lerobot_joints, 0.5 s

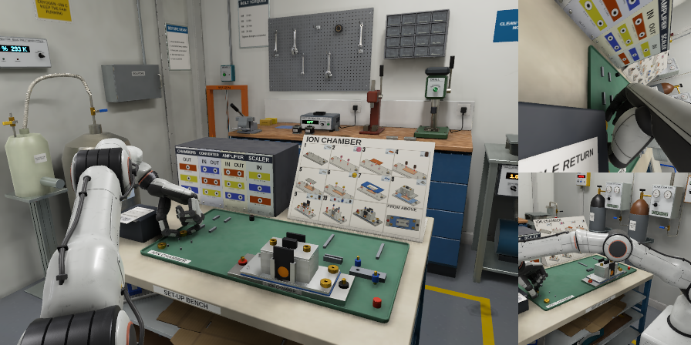R joints -38 60 45 -79 115 37, 670 293 7, -30 -34 -89, 74 -67 0, 10, tips 24 42 154, 26 85 156, 9 62 105, -14 57 94, -30 55 85. Torso joints 439. Base. Camera -169 -343 491, 88 40 -27, 40 -91 -3
{"j1.pos": -38.3, "j2.pos": 59.6, "j3.pos": 44.7, "j4.pos": -79.5, "j5.pos": 115.3, "j6.pos": 36.7, "grip.pos": 7, "thumb_x.pos": 24.5, "thumb_y.pos": 42.0, "thumb_z.pos": 154.4, "index_x.pos": 25.6, "index_y.pos": 84.7, "index_z.pos": 156.3, "middle_x.pos": 8.8, "middle_y.pos": 61.6, "middle_z.pos": 105.0, "ring_x.pos": -13.9, "ring_y.pos": 57.0, "ring_z.pos": 93.7, "little_x.pos": -30.2, "little_y.pos": 55.3, "little_z.pos": 84.6, "t1.pos": 438.8, "forward.pos": 0.0, "left.pos": 0.0, "turn_left.pos": 0.0}

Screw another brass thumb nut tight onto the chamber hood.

{"j1.pos": -38.4, "j2.pos": 59.6, "j3.pos": 44.8, "j4.pos": -79.3, "j5.pos": 115.3, "j6.pos": 36.6, "grip.pos": 0, "thumb_x.pos": 24.9, "thumb_y.pos": 50.2, "thumb_z.pos": 152.1, "index_x.pos": 26.1, "index_y.pos": 78.6, "index_z.pos": 153.9, "middle_x.pos": 9.0, "middle_y.pos": 61.7, "middle_z.pos": 96.2, "ring_x.pos": -13.7, "ring_y.pos": 56.8, "ring_z.pos": 86.0, "little_x.pos": -28.8, "little_y.pos": 56.5, "little_z.pos": 77.3, "t1.pos": 438.7, "forward.pos": 0.0, "left.pos": 0.1, "turn_left.pos": 0.0}
